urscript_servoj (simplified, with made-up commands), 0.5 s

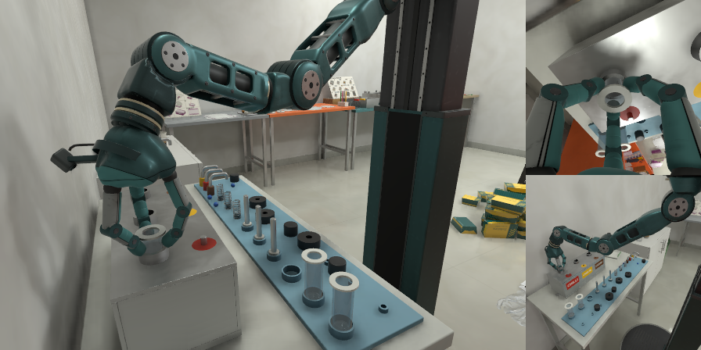R joints -18 49 57 11 -70 160, 649 197 163, -2 -4 -100, -80 -59 4, 28, tips 0 -21 152, 20 11 152, -20 11 152. Torso joints 698. Base. Camera 661 612 376, -40 -86 -31, -90 43 -4
servoj([-0.3082, 0.8583, 0.9999, 0.1939, -1.2280, 2.7997])
rq_move(207)
set_thumb([0.000, -0.021, 0.152])
set_index([0.020, 0.011, 0.152])
set_middle([-0.020, 0.011, 0.152])
set_torso([0.698])
set_base([0.000, 0.000, 0.0000])

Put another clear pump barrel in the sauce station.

rq_move(164)
set_thumb([0.000, -0.035, 0.152])
set_index([0.030, 0.017, 0.152])
set_middle([-0.031, 0.018, 0.152])
set_base([0.000, 0.000, 0.0001])
